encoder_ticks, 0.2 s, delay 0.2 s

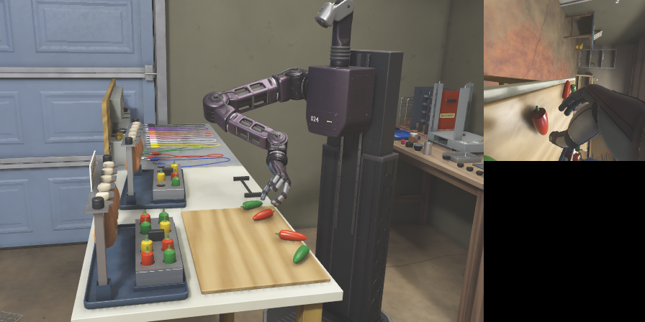R joints 78 26 -115 127 2 -59 31, 418 57 67, 70 -4 -71, 5 100 0, 35, tips 13 15 105, 20 63 106, 5 63 106, -9 33 56, -18 33 50. Torso joints 652. Base. Camera 1344 953 535, -65 -71 -27, -74 67 2
2934,2346,734,3497,2075,1373,2402,35,13,15,105,20,63,106,5,63,106,-9,33,56,-18,33,50,652,0,0,2048

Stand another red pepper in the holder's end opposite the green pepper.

2921,2345,731,3493,2061,1371,2402,35,13,15,105,20,63,106,5,63,106,-9,34,56,-18,33,50,652,0,0,2048
